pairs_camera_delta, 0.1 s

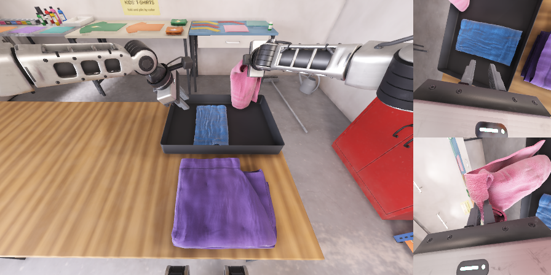R 173 -309 621, 0 -40 91, 0 91 40, 8. L -76 -127 545, 38 29 88, 7 94 -34, 30. Base. Head 0 48. Camera 516, 0 -67 -74

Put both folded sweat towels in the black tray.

R: position x=+1 y=+9 z=+5 rotation rx=-1.0 ry=+0.0 rz=+0.0 grip=-2 | L: position x=+0 y=+0 z=+0
